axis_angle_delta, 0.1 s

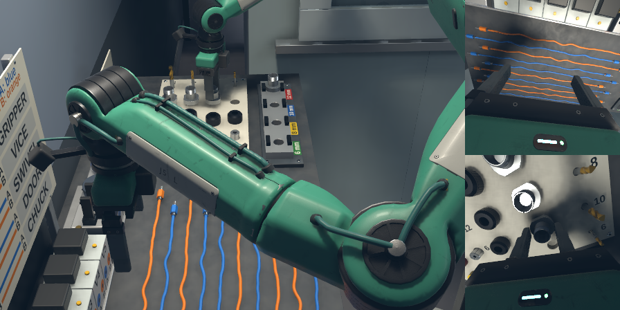R 541 -453 915, 1 0 -100, -25 -97 0, 43. L 619 295 1117, 0 0 -100, 0 -100 0, 110. Base. Camera 456 890 1676, 2 -81 -59, -100 -1 -2

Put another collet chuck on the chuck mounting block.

right position: 0.0 0.0 0.0; gripper: 1.5
left position: 0.0 0.0 0.0
base: 0.0 0.0 0.0
